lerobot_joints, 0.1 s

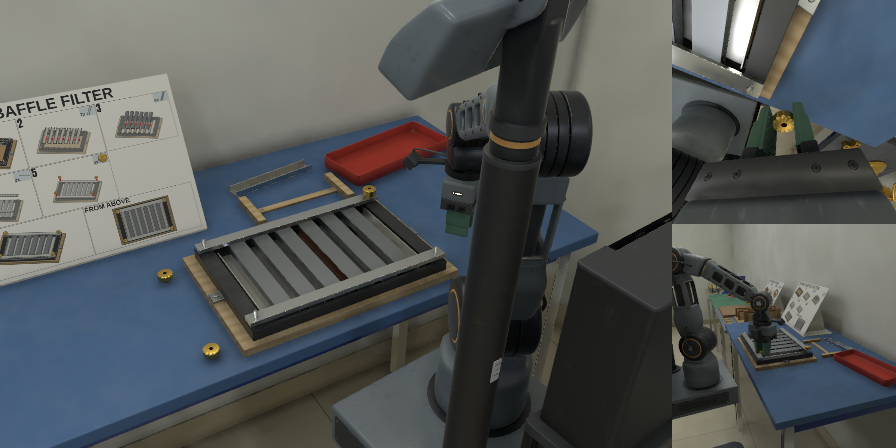R joints 34 -16 136 0 60 -66, 275 -144 77, -1 0 -100, 53 -85 0, 23. Torso joints 394. Base. Camera -434 637 766, 67 -49 -56, -58 -81 1
{"j1.pos": 33.7, "j2.pos": -15.6, "j3.pos": 135.8, "j4.pos": -0.1, "j5.pos": 60.0, "j6.pos": -65.5, "grip.pos": 25, "t1.pos": 394.1, "forward.pos": 0.0, "left.pos": 0.0, "turn_left.pos": 0.0}

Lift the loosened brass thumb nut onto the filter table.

{"j1.pos": 35.7, "j2.pos": -14.6, "j3.pos": 134.8, "j4.pos": 0.0, "j5.pos": 60.1, "j6.pos": -44.1, "grip.pos": 0, "t1.pos": 394.1, "forward.pos": 0.0, "left.pos": 0.0, "turn_left.pos": 0.0}
